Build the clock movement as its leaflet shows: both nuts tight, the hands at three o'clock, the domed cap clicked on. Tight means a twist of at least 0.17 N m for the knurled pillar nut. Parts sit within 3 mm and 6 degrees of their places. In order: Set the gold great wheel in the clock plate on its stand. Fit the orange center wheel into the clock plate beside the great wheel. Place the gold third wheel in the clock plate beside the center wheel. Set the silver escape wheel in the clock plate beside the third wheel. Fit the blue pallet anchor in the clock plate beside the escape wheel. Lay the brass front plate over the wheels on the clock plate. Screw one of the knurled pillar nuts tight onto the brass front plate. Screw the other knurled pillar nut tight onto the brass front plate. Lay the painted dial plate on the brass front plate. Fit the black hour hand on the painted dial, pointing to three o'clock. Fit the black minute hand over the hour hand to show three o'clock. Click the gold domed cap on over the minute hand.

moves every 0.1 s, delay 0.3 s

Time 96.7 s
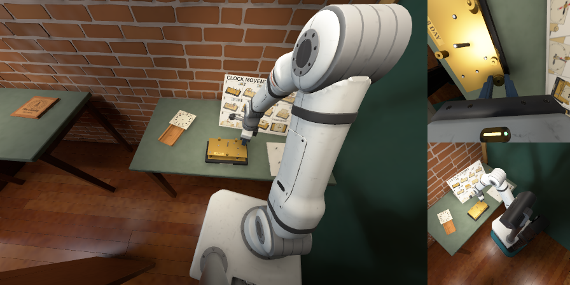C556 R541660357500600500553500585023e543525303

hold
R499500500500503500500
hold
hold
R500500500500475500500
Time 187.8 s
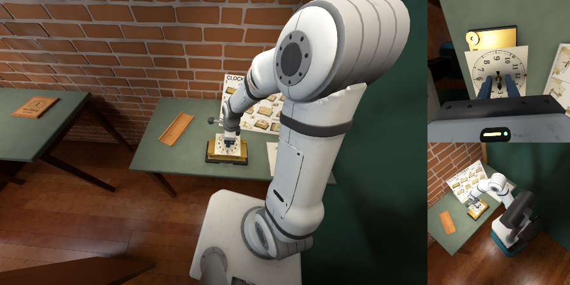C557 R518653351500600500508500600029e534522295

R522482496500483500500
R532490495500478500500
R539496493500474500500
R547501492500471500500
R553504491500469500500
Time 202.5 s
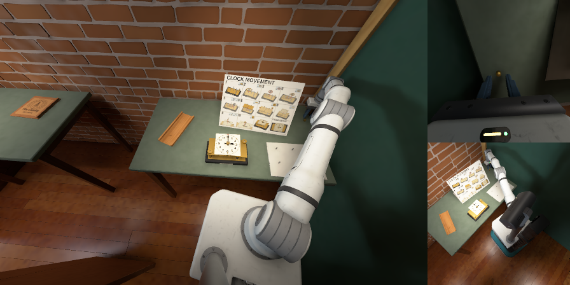C556 R650669411499600500402499520030e600590336

R501515501499499500500
R501516501
R499515500
R499511500
R500506500
R500503500
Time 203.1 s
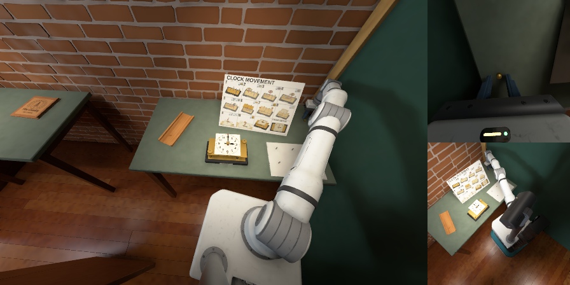C557 R650674412499600499402500519030e601595336

hold
R500499499501500499470
hold
R500499500500500500500
hold
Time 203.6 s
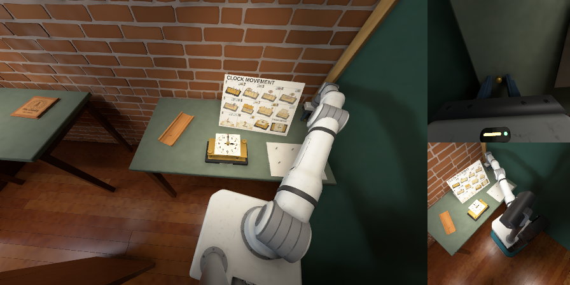C556 R650677412500600500402500519030e601596337

hold
hold
hold
R500495500
R499489498
R496479492
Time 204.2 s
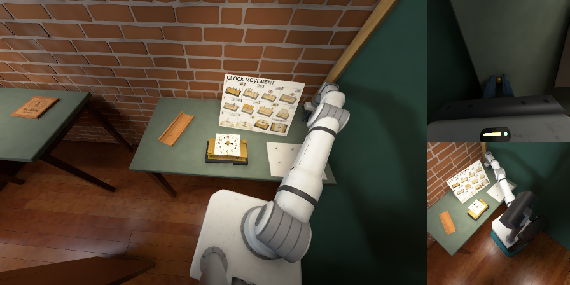C556 R650677412500600500402500519013e601595337

R492473483
R486473469500499500500
R480478457
R476484450500499500500
R475488448499499500500
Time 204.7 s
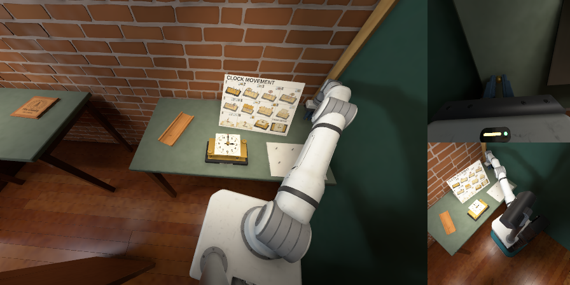C557 R649670409500600500402500519013e600585334

R475493448499499501500
R474495449499498501500
R471495450
R469494451
R466493454499499500500
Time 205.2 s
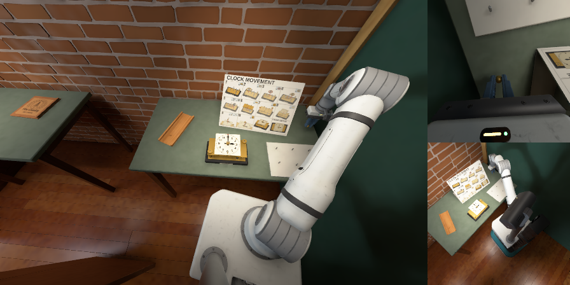C556 R638663385500600500401500517013e593554321

R462492458
R457491465500499500500
R452490470500499501500
R449489475
R448489478499499501500
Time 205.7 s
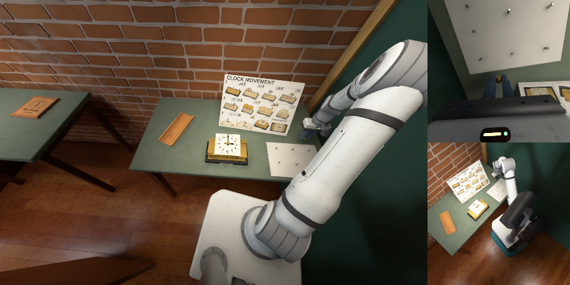C556 R622660361500600500401500515013e583536307

R448489480499499500500
R448489481500498500500
R447489482
R446488485
R445488491499499501500
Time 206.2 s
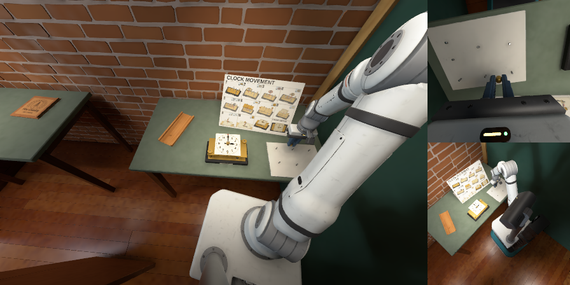C556 R597655348500600500401500513013e568525296

R444488497
R444488502500499501500
R445487506500499501500
R445487510500498501500
R445488513
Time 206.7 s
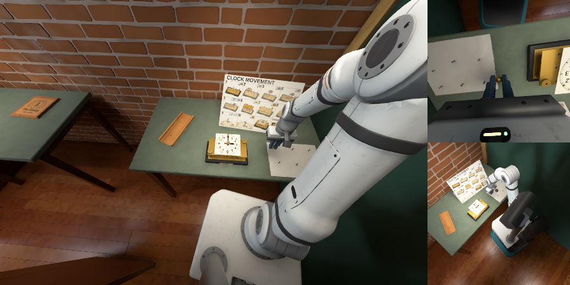C556 R569649342501600500401501511013e554518286

R444488514
R445489515500499500500
R447492515
R450497514500498501500
R461504511
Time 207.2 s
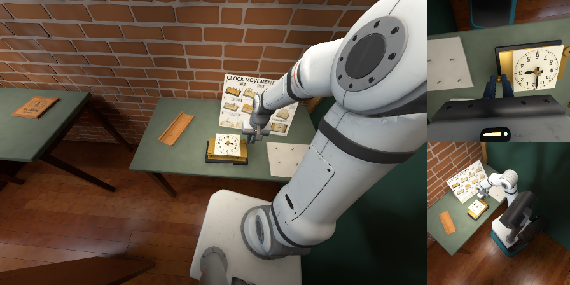C556 R541643346500600500400500509013e544517283

R473510508
R486513505
R495512502
R500508500
hold
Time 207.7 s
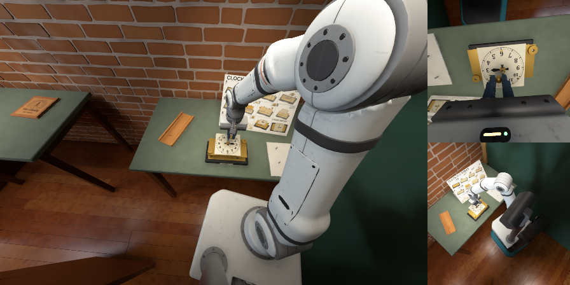C556 R520643352500600500400500507013e537519288

hold
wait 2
R499500499
R499501498
R498503497
R499503496501500500500
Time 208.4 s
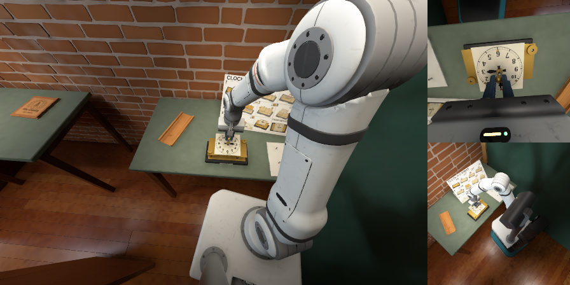C556 R519646352500600500400500507013e536520291

R499504497
R499504499
R500505500
R500505500
R500505499
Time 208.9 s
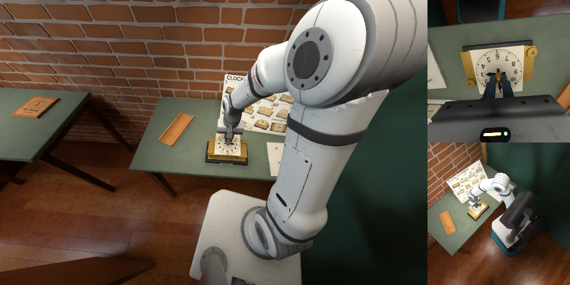C556 R518648351500600501400500507013e535520291

R500505500
R500505500
R500505500
R500506500
hold
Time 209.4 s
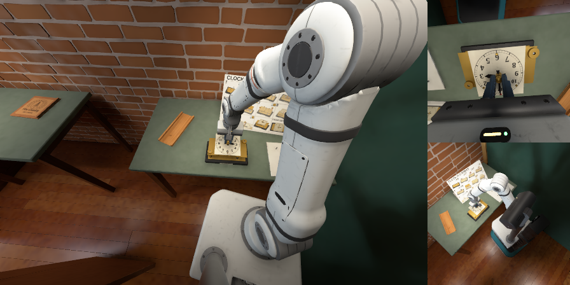C556 R518650351500600501400500507013e535521292

hold
R500503500
R500501500500500500517
hold
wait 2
R500498500
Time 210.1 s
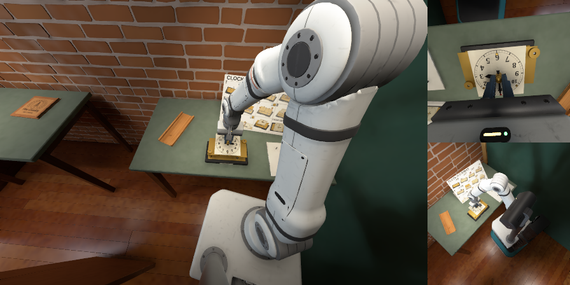C556 R518651351500600501400500507015e535521293

R500494500
R500489500500500500530
R500479500
R500470500
R500459500
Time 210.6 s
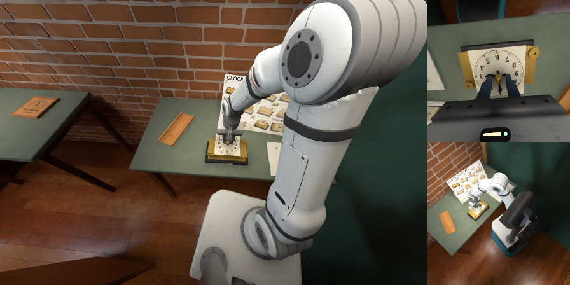C557 R518650351500600501400500507030e535521292

R500453500
R500454500
R500461500
R500473501
R500483501
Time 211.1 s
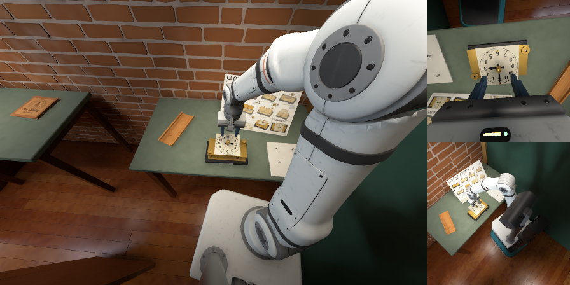C556 R518634351500600501400500507057e538517281

R500492500
hold
hold
hold
hold
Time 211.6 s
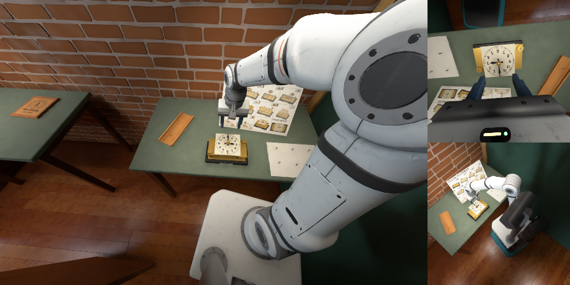C556 R518621351500600501400500507060e540515273

hold
hold
hold
hold
hold
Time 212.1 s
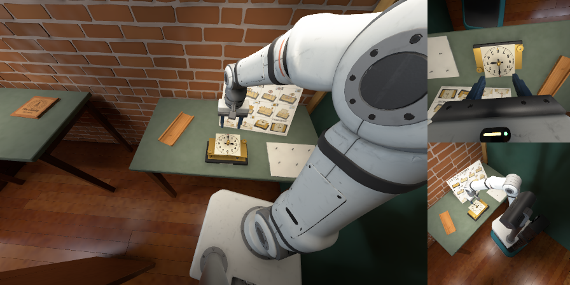C556 R518621351500600501400500507060e540515273

hold
hold
hold
hold
hold
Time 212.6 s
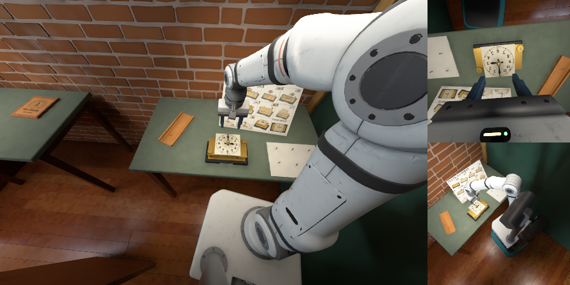C556 R518621351500600501400500507060e540515273

done
